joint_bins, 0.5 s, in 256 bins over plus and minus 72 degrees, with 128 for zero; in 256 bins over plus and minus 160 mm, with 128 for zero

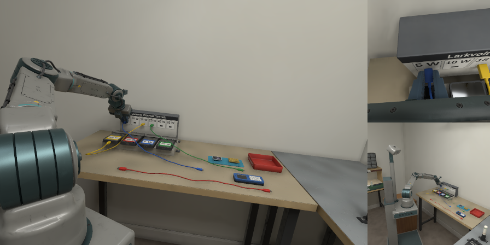R joints -65 70 -68 73 84 40 -31, 725 388 111, 61 21 -76, 32 -95 0, 15. Torso joints 479. Base. Camera -110 -335 401, 89 38 -25, 41 -91 9

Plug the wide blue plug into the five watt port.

128 128 128 128 128 128 128 57 128 128 128 128
